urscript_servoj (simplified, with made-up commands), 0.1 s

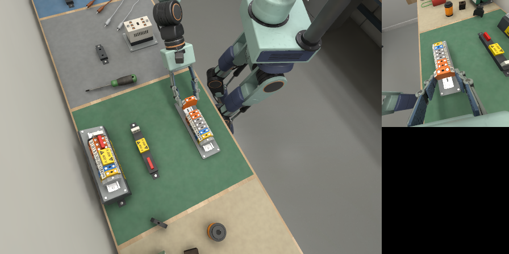R joints 42 76 68 126 -57 34 127, 332 252 91, -22 58 -79, 93 36 0, 55. Torso joints 414. Base. Camera 422 662 803, -12 -38 -92, -99 9 9
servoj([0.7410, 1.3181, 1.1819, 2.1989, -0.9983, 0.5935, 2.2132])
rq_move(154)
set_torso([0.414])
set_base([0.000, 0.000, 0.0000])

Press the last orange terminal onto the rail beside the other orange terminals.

servoj([0.6939, 1.3441, 1.1263, 2.1927, -1.0588, 0.5452, 2.2432])
rq_move(176)
set_torso([0.412])
set_base([0.000, 0.000, -0.0001])
